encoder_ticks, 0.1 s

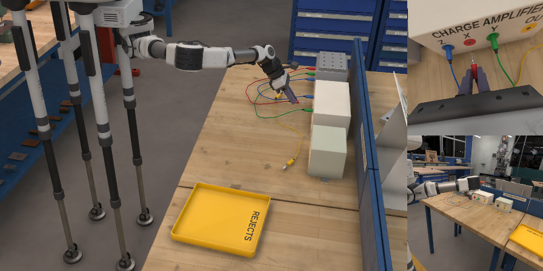R joints 48 101 -102 105 -116 60 70, 859 24 59, 57 -2 -82, -2 -100 1, 12. Torso joints 645. Base. Camera 845 -1646 971, -17 82 -55, 98 20 -1
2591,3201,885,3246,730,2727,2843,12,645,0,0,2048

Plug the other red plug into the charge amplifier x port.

2578,3196,884,3214,739,2722,2824,0,645,0,0,2048
